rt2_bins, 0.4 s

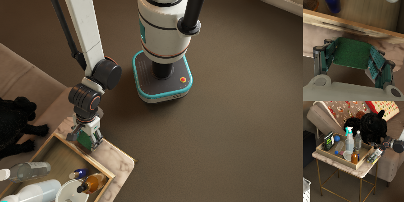R 476 512 631, 35 34 -87, 70 -71 0, 83. Camera 223 634 1294, -7 -33 -94, -98 21 0

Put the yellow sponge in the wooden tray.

0 149 112 128 128 128 128 83
